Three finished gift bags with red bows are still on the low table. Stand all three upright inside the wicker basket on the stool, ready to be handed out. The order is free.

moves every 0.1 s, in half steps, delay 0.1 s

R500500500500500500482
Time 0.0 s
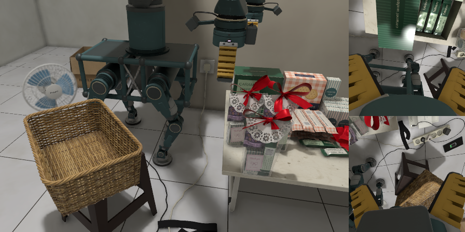C531 R531558393500600500480500402087e505432413 L574566497500600500480500402087e552438518

R510504501
R524508504
R542516508
R559522512500498500500
R572528517
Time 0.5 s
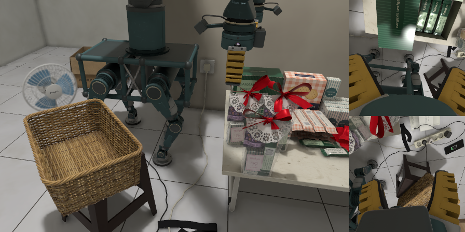C531 R538561394500600500480500402070e508434413 L574566497500600500480500402087e552438518

R579530517
R579530515500498500500
R573528515
R559522512
R542516508
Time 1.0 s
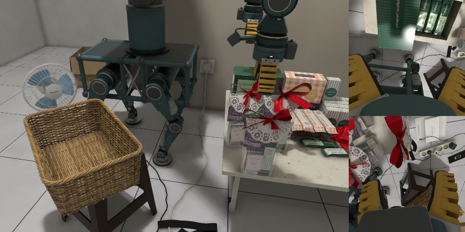C531 R560569399499600500482500402070e522448418 L574566497500600500480500402087e552438518

R522508504
R510504501
hold
hold
R500502500
R511516498
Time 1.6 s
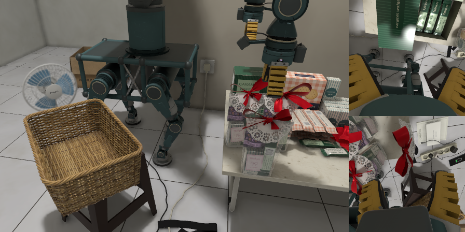C531 R563571399500600500482500402070e524450419 L574566498500600500480500402087e552438518

R521534495501498498500
R520552497
R512564496498500499500
R507568498498500499500
R503566499
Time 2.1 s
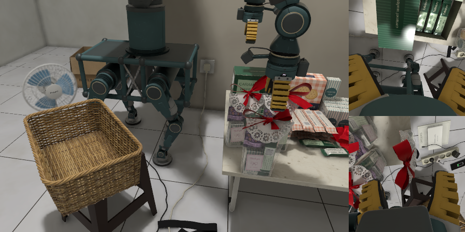C531 R567583398500600500483500402070e526466421 L573566497500600500480500402087e552438518

R500562500
R499564502
R500560500
R498552499
R500542500
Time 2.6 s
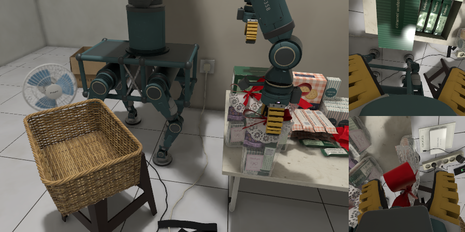C531 R567600398500600500483500402070e525484425 L574566497500600500480500402087e552438518

R500534500
R500520500
hold
hold
hold
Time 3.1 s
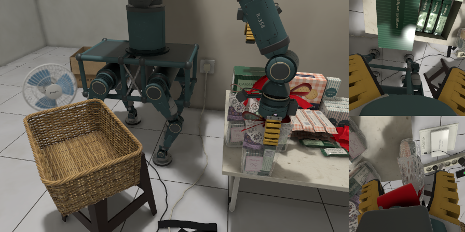C531 R567606398501600500483500402070e525489426 L573566497500600500480500402087e552438518

hold
hold
hold
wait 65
R501502498500500500460
R503504497500500500460
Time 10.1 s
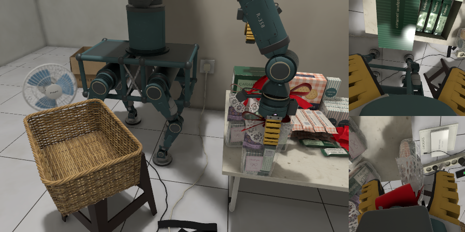C531 R567606398501600500483500401070e525490427 L574566497500600500480500402087e552438518

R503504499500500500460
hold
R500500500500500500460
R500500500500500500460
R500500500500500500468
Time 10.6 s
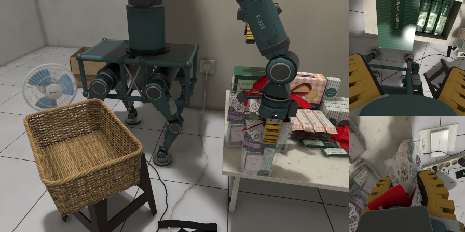C531 R567607398501600500483500401032e525491427 L574566497500600500480500402087e552438518

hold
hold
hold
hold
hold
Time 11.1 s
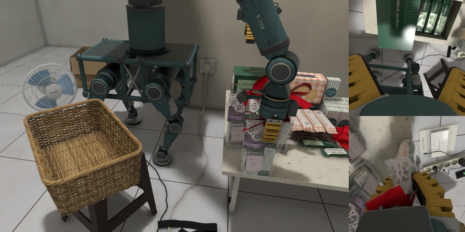C531 R567607398501600500483500401011e525491427 L574566497500600500480500402087e552438518

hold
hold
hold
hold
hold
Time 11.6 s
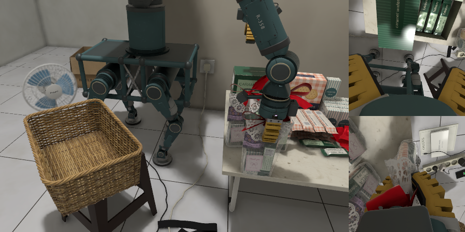C531 R567607398501600500483500401011e525491427 L574566497500600500480500402087e552438518

hold
hold
hold
hold
hold
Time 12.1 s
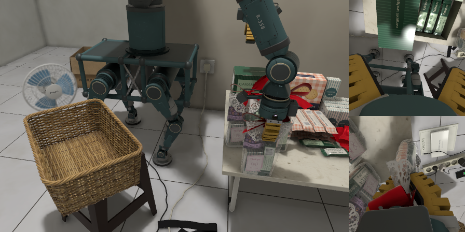C531 R567607398501600500483500401000e525491427 L574566497500600500480500402087e552438518

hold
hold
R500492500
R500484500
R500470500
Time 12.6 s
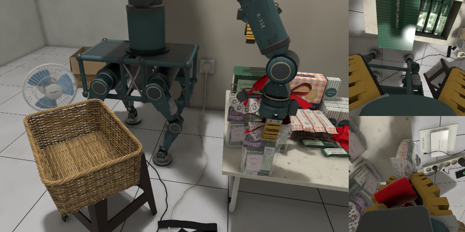C531 R567605398501600500483500401000e525488426 L574566497500600500480500402087e552438518

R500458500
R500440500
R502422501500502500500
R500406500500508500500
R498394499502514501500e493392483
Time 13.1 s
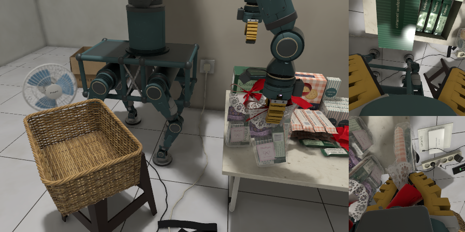C531 R567587398501600499480499402000e527467422 L574566497500600500480500402087e552438518

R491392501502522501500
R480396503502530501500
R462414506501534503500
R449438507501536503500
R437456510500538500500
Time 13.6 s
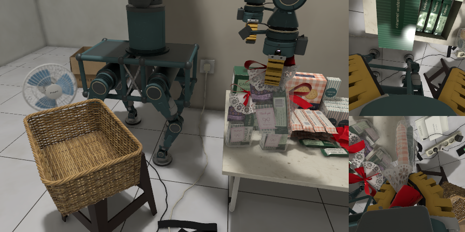C531 R561564399500600499457500410000e524444420 L574566498500600500480500402087e552438518

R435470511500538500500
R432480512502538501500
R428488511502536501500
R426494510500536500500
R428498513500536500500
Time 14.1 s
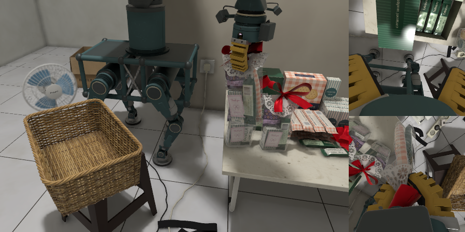C531 R542557402500600500428500430000e519430421 L574566497500600500480500402087e552438518

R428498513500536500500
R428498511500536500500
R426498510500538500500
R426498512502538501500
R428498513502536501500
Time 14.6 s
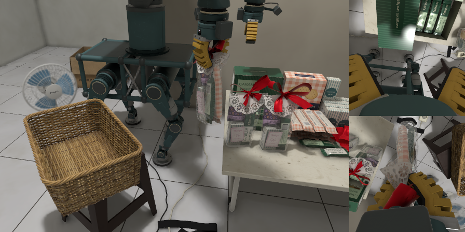C531 R520557406500600500407500463000e511425418 L574566497500600500480500402087e552438518

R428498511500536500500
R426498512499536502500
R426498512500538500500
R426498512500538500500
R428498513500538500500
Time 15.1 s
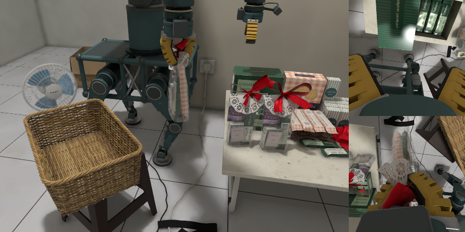C531 R501557409500600500400500495000e502424415 L574566497500600500480500402087e552438518

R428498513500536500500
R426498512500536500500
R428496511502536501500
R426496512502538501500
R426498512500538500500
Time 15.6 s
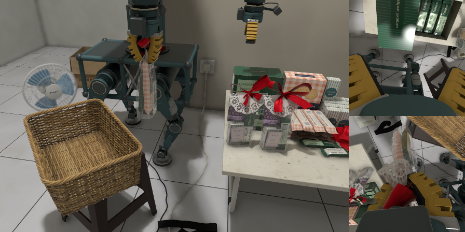C531 R482556412499600500404499529000e486423410 L574566497500600500480500402087e552438518

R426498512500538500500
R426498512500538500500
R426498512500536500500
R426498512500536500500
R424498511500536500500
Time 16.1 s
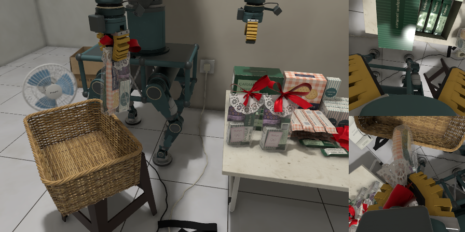C531 R459556416499600500423499564000e461423410 L574566497500600500480500402087e552438518

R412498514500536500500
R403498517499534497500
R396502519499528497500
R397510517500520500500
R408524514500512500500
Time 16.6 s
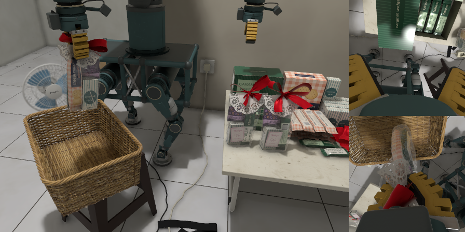C531 R433557420500600500444500583000e434424418 L574566498500600500480500402087e552438518

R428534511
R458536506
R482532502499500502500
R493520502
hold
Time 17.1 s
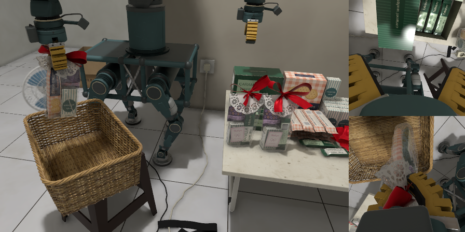C531 R422566422500600500446500584000e424432420 L573566497500600500480500402087e552438518

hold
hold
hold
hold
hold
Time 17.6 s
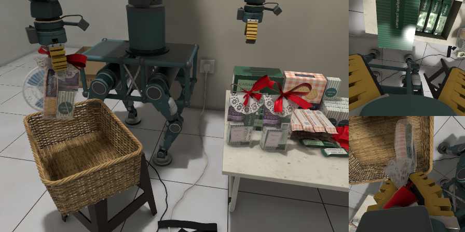C531 R422566422500600500446500584000e424432420 L573566497500600500480500402087e552438518

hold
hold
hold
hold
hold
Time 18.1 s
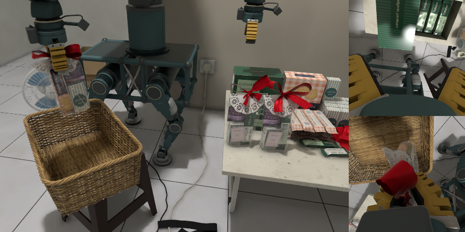C531 R422566422500600500446500584000e424432420 L573566497500600500480500402087e552438518

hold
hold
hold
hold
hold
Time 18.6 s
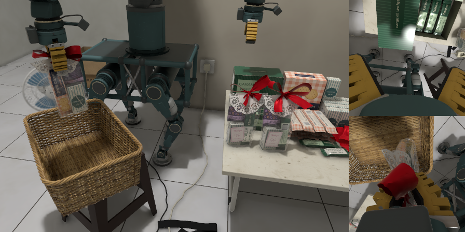C531 R422566422500600500446500584000e424432420 L573566497500600500480500402087e552438518

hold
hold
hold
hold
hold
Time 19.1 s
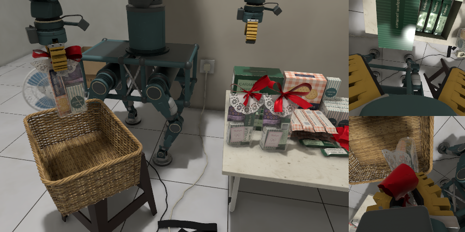C531 R422566422500600500446500584000e424432420 L573566497500600500480500402087e552438518

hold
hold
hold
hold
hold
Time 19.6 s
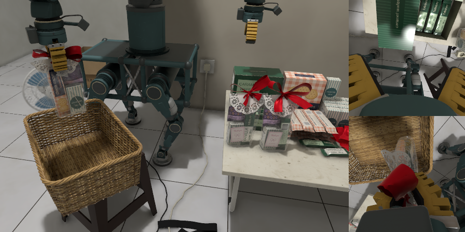C531 R422566422500600500446500584000e424432420 L573566497500600500480500402087e552438518

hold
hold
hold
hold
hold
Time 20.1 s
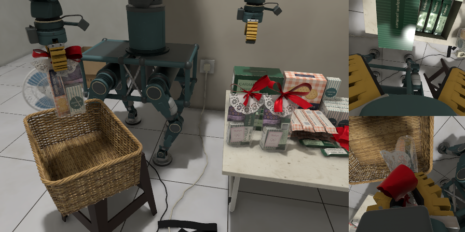C531 R422566422500600500446500584000e424432420 L573566497500600500480500402087e552438518

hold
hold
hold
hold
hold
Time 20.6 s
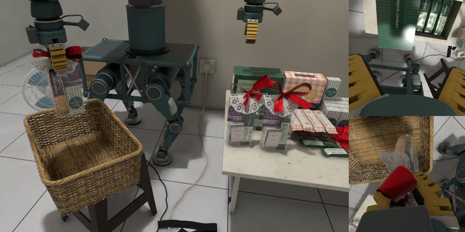C531 R422566422500600500446500584000e424432420 L573566497500600500480500402087e552438518

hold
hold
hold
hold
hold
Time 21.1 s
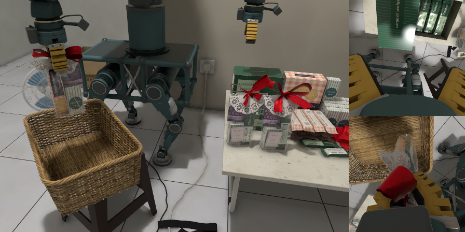C531 R422566422500600500446500584000e424432420 L573566497500600500480500402087e552438518

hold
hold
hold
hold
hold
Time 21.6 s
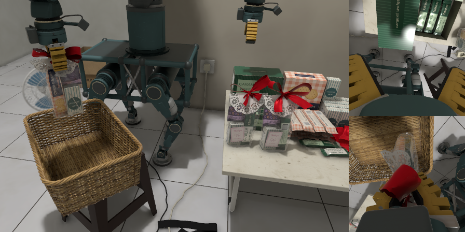C531 R422566422500600500446500584000e424432420 L573566497500600500480500402087e552438518

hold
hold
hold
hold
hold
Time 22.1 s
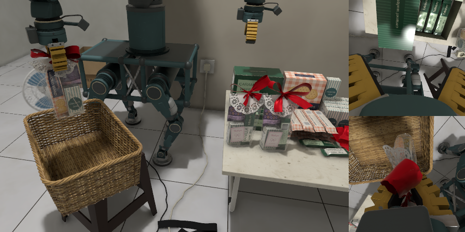C531 R422566422500600500446500584000e424432420 L573566497500600500480500402087e552438518

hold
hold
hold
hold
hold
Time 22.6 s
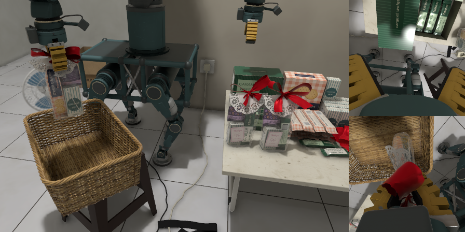C531 R422566422500600500446500584000e424432420 L573566497500600500480500402087e552438518

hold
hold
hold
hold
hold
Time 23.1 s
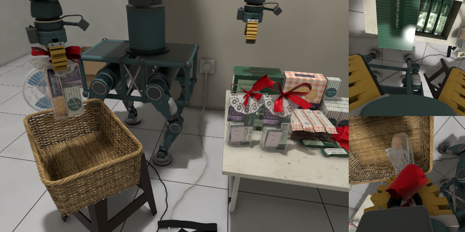C531 R422566422500600500446500584000e424432420 L573566497500600500480500402087e552438518

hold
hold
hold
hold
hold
